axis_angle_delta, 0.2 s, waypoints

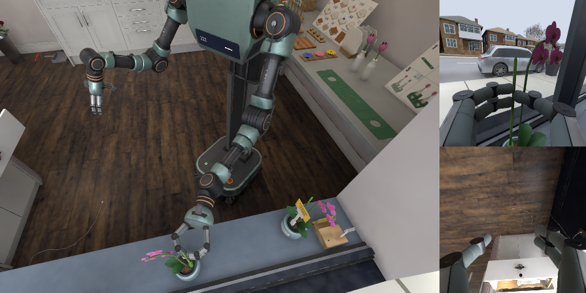R 550 -389 191, 24 -19 -95, 63 77 1, 72, tips 0 -45 146, 12 44 146, -12 44 147. L 739 410 204, 91 42 2, 42 -91 1, 0, tips 0 9 130, 12 -7 131, -12 -7 131. Base. Camera 767 561 844, -47 -41 -78, -65 76 -1

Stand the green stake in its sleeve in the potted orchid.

right position: 0.0 0.0 0.0; gripper: 7.2; thumb: 0.0 -0.1 0.0; index: 0.0 0.0 0.0; middle: 0.0 0.0 0.0
left position: 0.1 0.1 -0.6; rotation: -0.55 0.83 -0.05 0.3; thumb: 0.0 -0.4 -0.3; index: 0.0 0.3 -0.1; middle: 0.0 0.2 -0.1
base: 0.0 0.0 0.0
